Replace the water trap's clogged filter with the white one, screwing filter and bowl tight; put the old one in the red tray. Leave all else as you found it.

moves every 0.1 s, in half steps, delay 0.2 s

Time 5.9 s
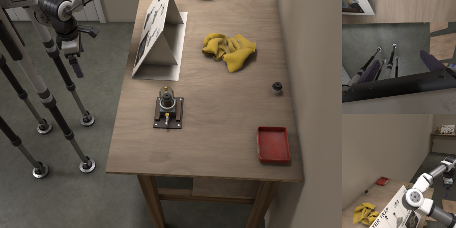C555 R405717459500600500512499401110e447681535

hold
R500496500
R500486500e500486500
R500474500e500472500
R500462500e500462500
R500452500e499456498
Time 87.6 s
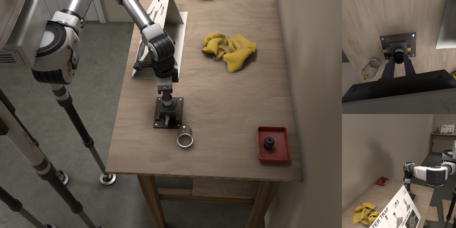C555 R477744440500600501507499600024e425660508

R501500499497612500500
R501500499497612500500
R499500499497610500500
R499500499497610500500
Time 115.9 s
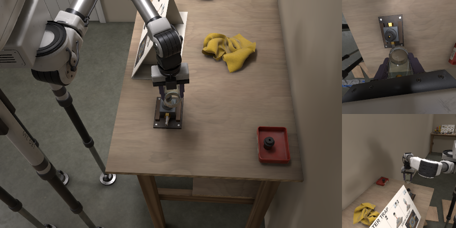C555 R482728430501600500600500509051e432653504

R491526517500478500500
R499518504500488500500
hold
hold
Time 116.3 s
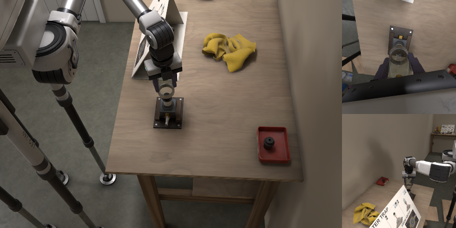C555 R477733440500600500594500533051e421654507

hold
R501516499500488500500
R501534499500478500500
R500548500500476500500
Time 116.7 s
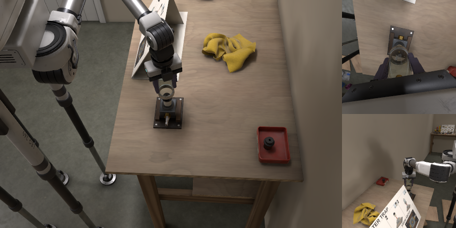C555 R477735440500600500593500537051e421655507

R500552500500480500500
R499544499
R499534499501496499500
R500524500
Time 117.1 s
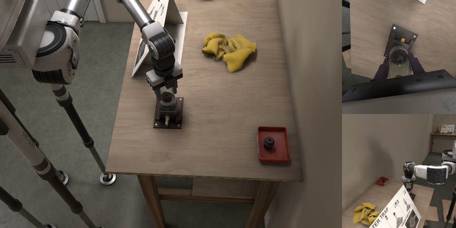C555 R477745440500600500587501549051e425659508

R500518500500508500500
R500510500500546500500
R500502500499586499500
R500500497497604500500
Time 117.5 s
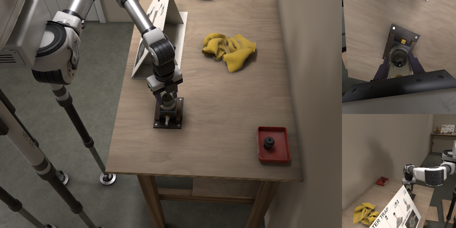C555 R477749440500600500590500544051e426661508

R500500497497608500500
R500500497497610500500
R500500497497610500500
R500500497497610500500
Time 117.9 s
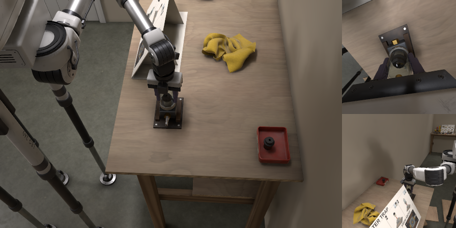C555 R477749440500600501595500470051e426661508

R500500497497610500500
R500500497497610500500e497508503
R499500496497610500500
R497500497497610500500
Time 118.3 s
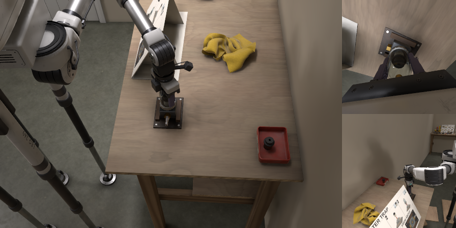C555 R477749440500600501533501406051e427661508

R499500499497610500500
R499500499497610500500
R499500499497602500500
R499500499496562501500
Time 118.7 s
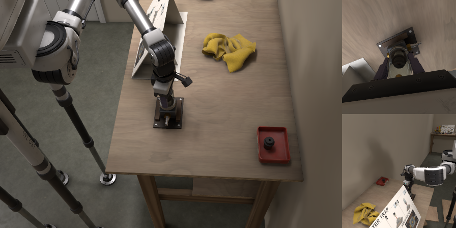C555 R477750440501600501454501411051e427660508

R499498499497522503500
hold
hold
R499500499497500503510
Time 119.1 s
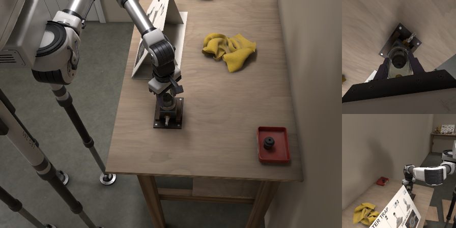C555 R477750440501600501431501428051e427660508

R499500499497500503509
hold
hold
R500500500499492501500
R500500500500456500500
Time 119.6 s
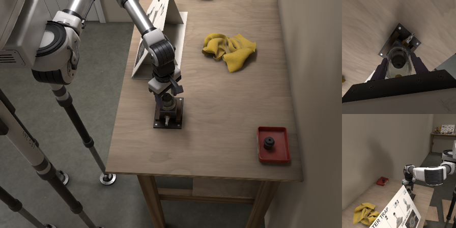C555 R477750440500600500431500428060e427660508

R500500500500418500500e497506503
R500500500500400500500
R500500500500396500500
R500500500501394501500
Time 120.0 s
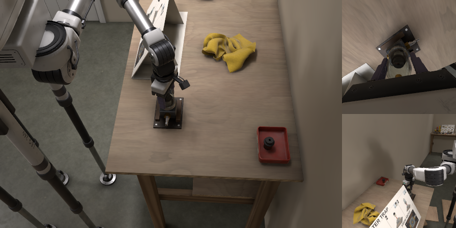C555 R477750440500600500475500403060e426661508

R500500500501394501500
R500500500500396500500
R500500500500396500500
R500498500499396501500
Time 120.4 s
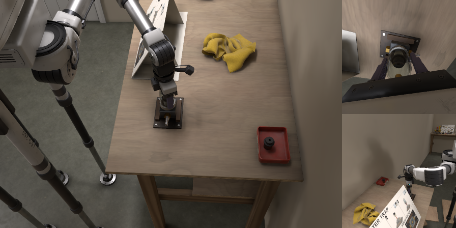C555 R477750440500600500542500409060e427661508

R500500500500396503500
R500500500501396501500e501506501
R500500500501396501500
R500500500500396500500
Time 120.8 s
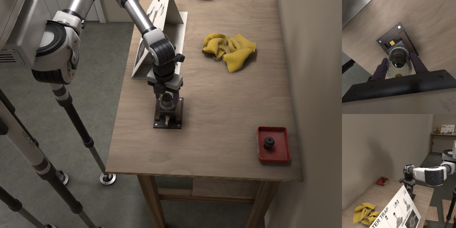C555 R477749440500600500597500475060e427661508

R500500500500394500500
R500500500500394500500
R500500500501396501500
R500500500501396501500
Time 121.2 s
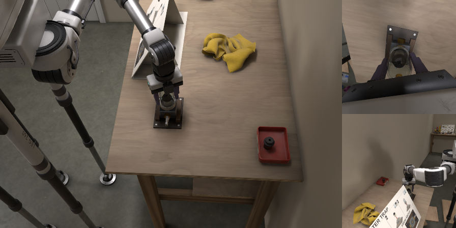C555 R477749440500600500586500551060e426662508

R501500499501396501500
R500498500500396500500
R500498500500396500500
R500500500501396501500
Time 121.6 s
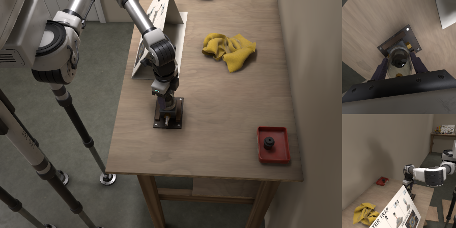C555 R477749440500600500535500594060e427661508

R500500500501394501500e501510501
R500500500501394501500
R500500500500396500500
R500500500500396500500
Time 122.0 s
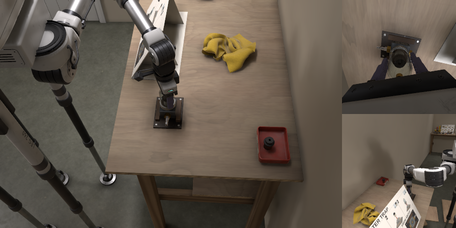C555 R477749440500600500458500591060e426662508

R500500500501396501500
R500500500501396501500
R500500500501402501500
R500500500500438500500
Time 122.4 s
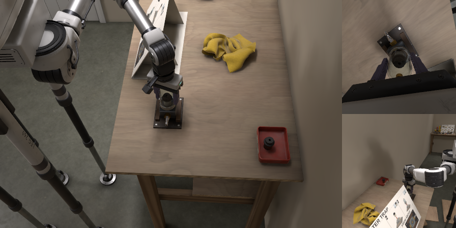C555 R477749440500600500403500525060e426662508

R500500500500478500500
hold
R500500500500500500481
hold
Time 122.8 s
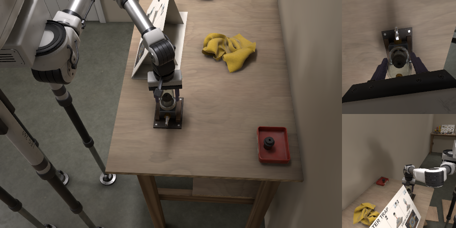C555 R477749440500600500400500498060e426662508

hold
hold
hold
hold
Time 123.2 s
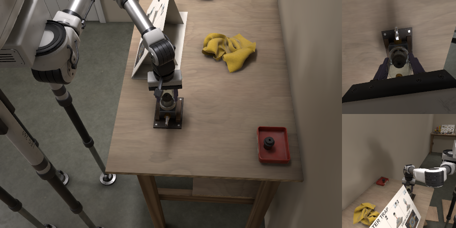C555 R477749440500600500400500497051e426662508

R500500500500548500500
R500500500500594500500
R500500500499610499500
R500500500499610499500
R501500499499612499500
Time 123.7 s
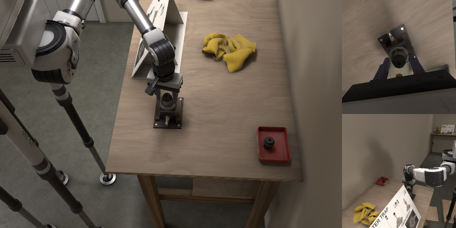C555 R477749440500600500413500550051e426662508

R501500499499612499500
R501500499499612499500e497508503
R501500499497612500500
R501500499496610499500
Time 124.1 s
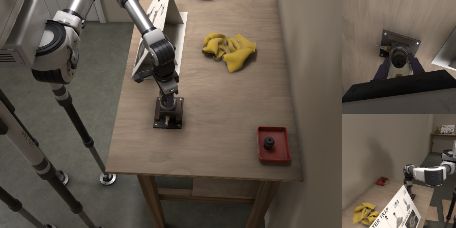C555 R477749440500600501469499595051e427661508

R503500497496610499500
R503500497496612499500
R501500496497612500500
R501500496496612501500
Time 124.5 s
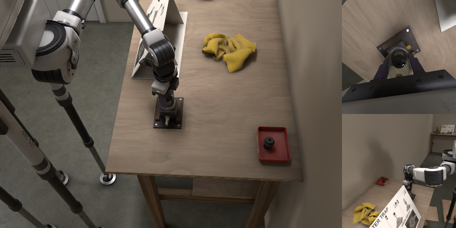C555 R477749440500600502549499587051e427661508

R501500496496612501500
R501500496496612501500
R500500494496612501500
R500500494496612501500e497512503
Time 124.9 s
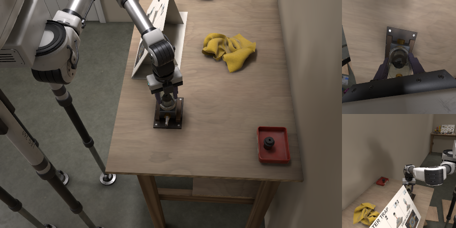C555 R477749440501600502599499511051e427660508

R499500496497610503500
R499500496497610503500
R499500496497612503500
R499500496497612503500
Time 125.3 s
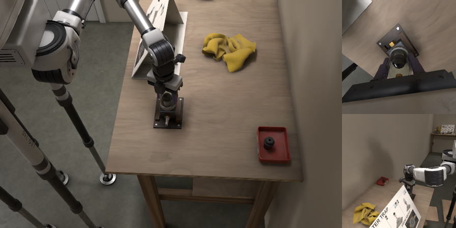C555 R478749440501600501582500442051e426661508

R499500496497612503500
R497500497497612503500
R497500497500612503500
R497500497500612503500
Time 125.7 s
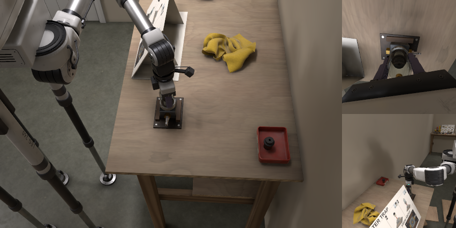C555 R478750440501600500501500400051e426660508

R497500497500604503500e503504500
R499500499500564503500
R499500499500522503500
hold
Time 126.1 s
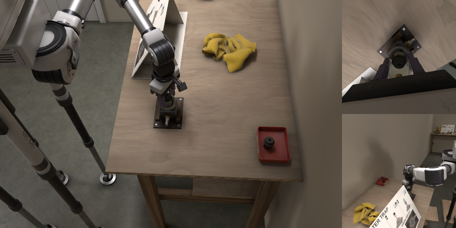C555 R478750440501600500439501421051e426661508

hold
R499500499500500503510
R499500499500500503509
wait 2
R500500500501492501500
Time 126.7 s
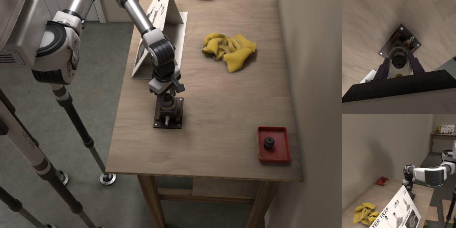C555 R477750440501600500436500423055e426661508

R500500500500456500500
R499500501500418500500
R499500501501400501500
R500500500500396503500
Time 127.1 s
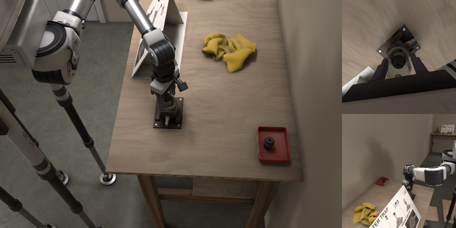C555 R477750440500600500454500411060e427661508

R501500499500394500500
R501500501500394500500e499506501
R500500500501396501500
R500500500501396501500
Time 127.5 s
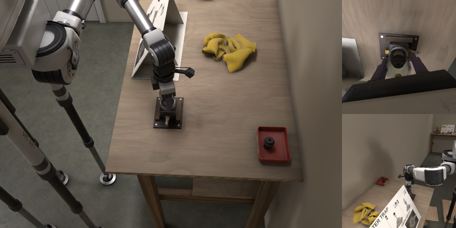C555 R477750440500600500540500408060e427661508

R500500500500396500500
R500500500500396500500
R500500500500396500500
R500500500500394500500
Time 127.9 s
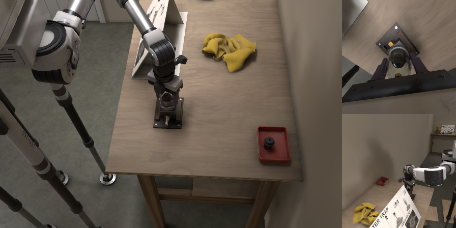C555 R477750440500600500589500454060e427661508

R500500500501394501500
R500500500500396503500
R500500500500396500500e497510503
R500500500500396500500
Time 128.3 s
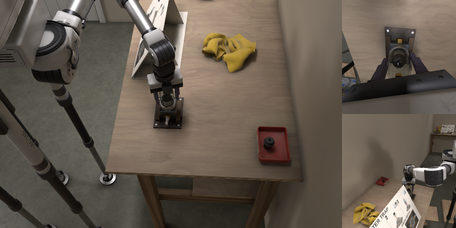C555 R477750440500600500595500530060e427661508

R500500500500396500500
R500500500501396501500
R500500500501396501500
R500500500500394500500
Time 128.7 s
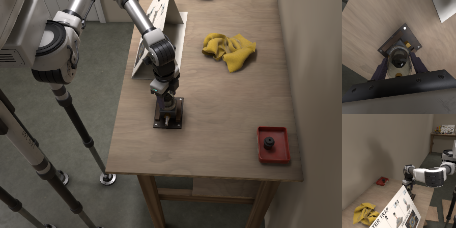C555 R477750440500600500537500593060e426662508

R500500500500394500500
R500500500501396501500
R500500500501396501500
R500500500501396501500
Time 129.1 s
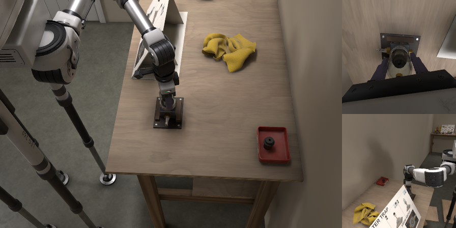C555 R477750440500600500469500595060e426662508

R500500500500396500500
R500500500500396500500
R500500500501394501500
R500500500501402501500
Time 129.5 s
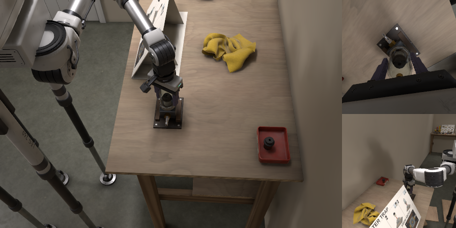C555 R477750440500600500407500537060e426662508

R500500500500440500500
R500500500500478500500
hold
R500500500500500500481
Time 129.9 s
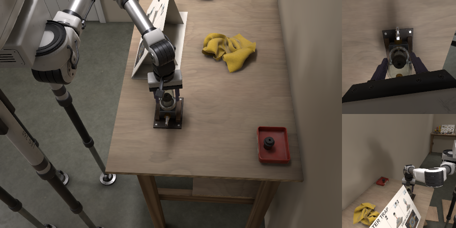C555 R477750440500600500400500491060e426662508

hold
hold
hold
hold
hold
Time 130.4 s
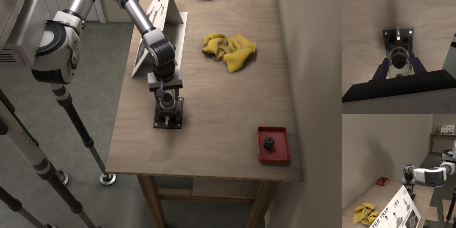C555 R477750440500600500400500491051e426662508

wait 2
R500500500500546500500e500506500
R500500500500594500500
R501500499499610499500
R501500499499610499500
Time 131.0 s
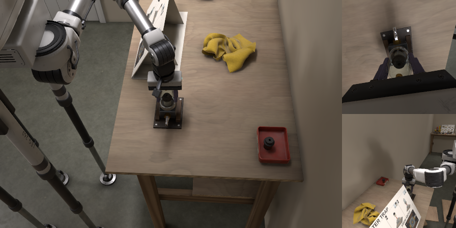C555 R477750440500600500401500514051e426663508

R501500499499612499500
R501500499499612499500
R501500499499612499500
R503500497497612500500
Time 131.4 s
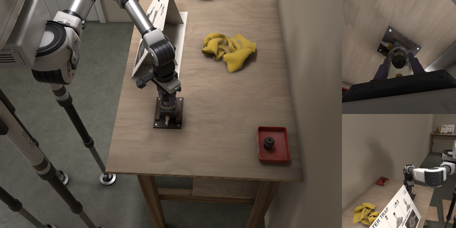C555 R477750440500600501444499583051e427662508

R503500497497612500500
R503500497496612499500
R503500497496612499500
R501500496497612500500e497506503
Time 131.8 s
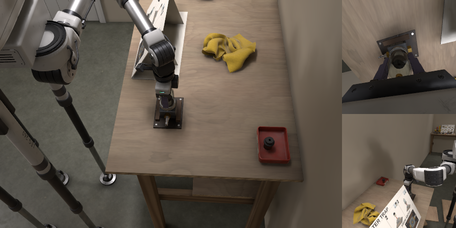C555 R477750440500600501524499597051e427661508

R501500496496610501500
R501500496496610501500
R501500496496612501500
R500500494496612501500
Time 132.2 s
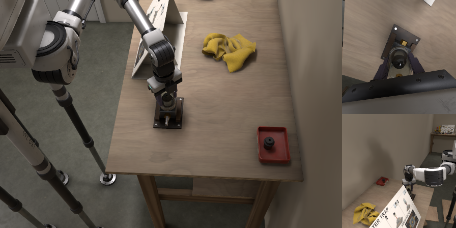C555 R477750440501600502588499548051e427661508

R500500494496612501500
R500500494496612501500
R499500496497612503500
R499500496497612503500
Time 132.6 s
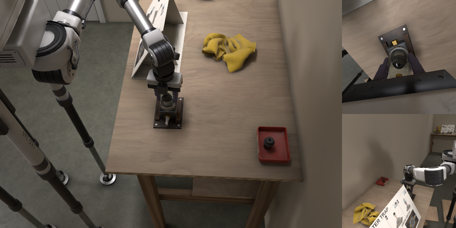C555 R477750440501600501590499457051e427661508

R499500496497612503500
R499500496497612503500
R497500497497610503500
R497500497499610501500
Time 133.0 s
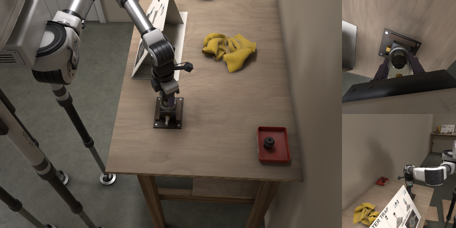C555 R478750440501600501529500404051e426660508

R497500497500612503500
R497500497500604503500
R497500497500566503500e503508503
hold
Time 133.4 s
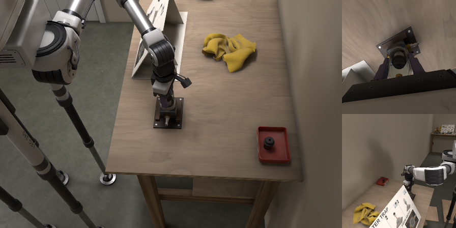C555 R478750440501600500450501413051e427660508

hold
hold
R499500499500500503510
R499500499500500503509
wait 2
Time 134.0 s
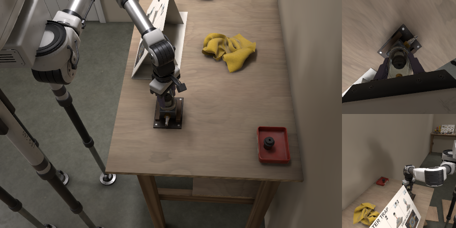C555 R478750440501600500441501419051e426661508

hold
hold
R499500501500476500500
R500500500500434500500
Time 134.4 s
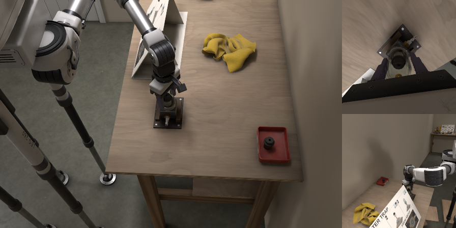C555 R477750440500600500441500419060e427661508

R500500500501406501500
R500500500501396501500
R500500500500394500500
R500500500500396500500
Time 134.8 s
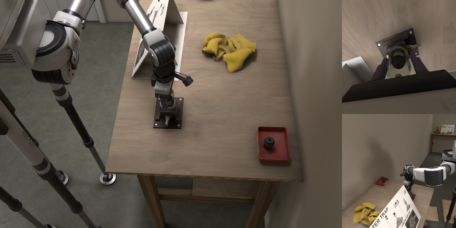C555 R477750440500600500488500401060e427661508

R500500500500396500500
R500500500501396501500
R500500500500396503500
R500500500500394500500
